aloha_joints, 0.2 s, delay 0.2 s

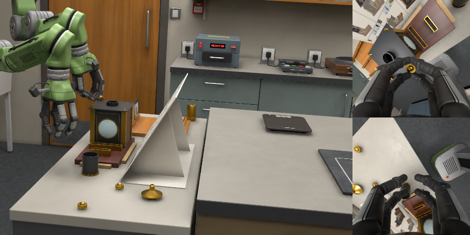R joints 32 -19 77 53 123 144 -55, 429 -413 144, 0 0 -100, -83 55 0, 14, tips 18 -15 147, 18 15 147, -18 14 146, -18 -15 147. L joints -51 10 77 15 30 -131 140, 452 -144 191, 21 22 -95, -68 -67 -30, 0, tips 19 3 145, 18 -6 146, -18 -5 145, -18 4 145. Torso joints 771. Base. Camera 863 -1707 543, -8 97 -25, 99 9 6
[-0.892, 0.180, 1.346, 0.267, 0.522, -2.291, 2.436, 0.00, 0.019, 0.003, 0.145, 0.018, -0.006, 0.146, -0.018, -0.005, 0.145, -0.018, 0.004, 0.145, 0.551, -0.326, 1.346, 0.919, 2.150, 2.509, -0.957, 0.11, 0.018, -0.015, 0.147, 0.018, 0.015, 0.147, -0.018, 0.014, 0.146, -0.018, -0.015, 0.147, 0.771, 0.000, 0.000, 0.000]

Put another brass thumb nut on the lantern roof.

[-0.893, 0.179, 1.342, 0.271, 0.520, -2.280, 2.432, 0.00, 0.019, -0.025, 0.126, 0.018, 0.036, 0.113, -0.018, 0.034, 0.115, -0.018, -0.035, 0.115, 0.552, -0.325, 1.345, 0.918, 2.151, 2.509, -0.958, 0.11, 0.018, -0.015, 0.147, 0.018, 0.015, 0.147, -0.018, 0.015, 0.147, -0.018, -0.015, 0.147, 0.771, 0.000, 0.000, 0.000]
